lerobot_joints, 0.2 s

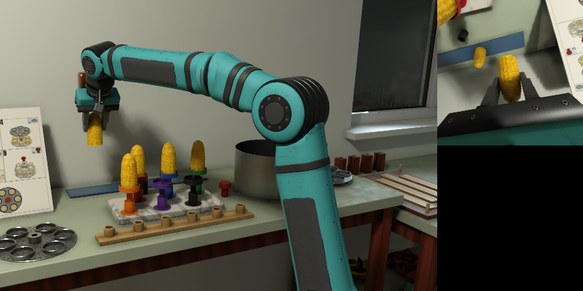R joints -22 10 79 -14 64 28, 824 253 217, 50 -3 -87, 6 100 0, 41. Camera -492 639 505, 83 -50 -24, -51 -86 3
{"j1.pos": -21.7, "j2.pos": 10.2, "j3.pos": 78.5, "j4.pos": -13.8, "j5.pos": 64.0, "j6.pos": 28.1, "grip.pos": 37}

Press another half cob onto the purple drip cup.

{"j1.pos": -20.9, "j2.pos": 4.2, "j3.pos": 83.0, "j4.pos": -13.2, "j5.pos": 65.5, "j6.pos": 26.8, "grip.pos": 28}
